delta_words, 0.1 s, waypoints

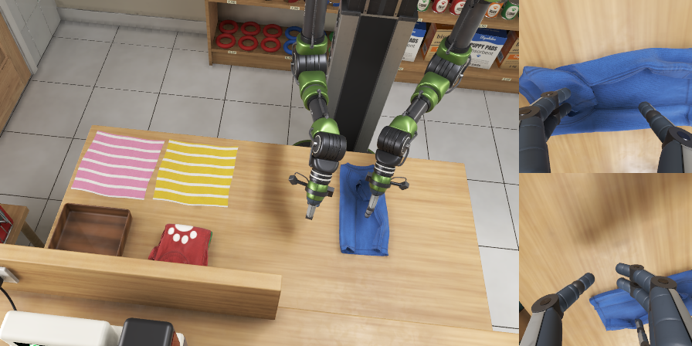R 203 1242 707, 0 100 0, 30 0 95, 30, tips 0 -24 146, 12 23 147, -12 23 147. L 406 1294 776, 1 100 3, -31 3 -95, 96, tips 0 57 146, 12 -56 147, -12 -56 147. Base. Camera 1356, 3 83 56, 100 -4 0

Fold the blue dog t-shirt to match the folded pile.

R right 8 down 2 near 5 tipaway 0t500500500i500500500m500500500 L right 2 up 2 near 5 tipaway 0 close 5t500496501i500502501m500502501 B500500500
